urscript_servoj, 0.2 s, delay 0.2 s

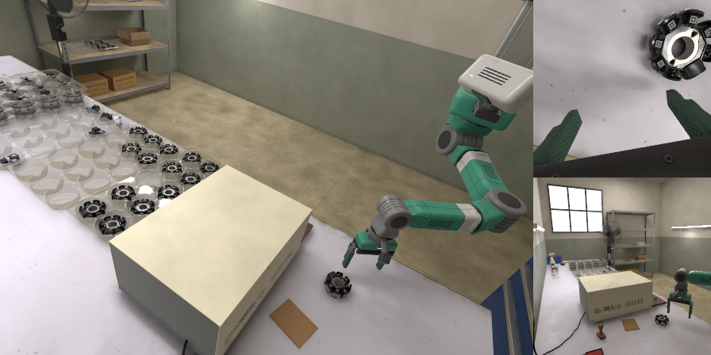R joints -31 84 90 84 -84 -89 -91, 559 -106 57, 1 0 -100, 61 -79 1, 104. Torso joints 17. Base. Camera 1274 -145 760, -73 -36 -59, -54 82 17
servoj([-0.5377, 1.4601, 1.5755, 1.4682, -1.4585, -1.5481, -1.5856])
rq_move(14)
set_torso([0.017])
set_base([0.000, 0.000, 0.0000])

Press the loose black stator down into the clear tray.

servoj([-0.3945, 1.5191, 1.5441, 1.2053, -1.5120, -1.5752, -1.4255])
set_torso([0.014])
set_base([0.000, 0.000, -0.0001])
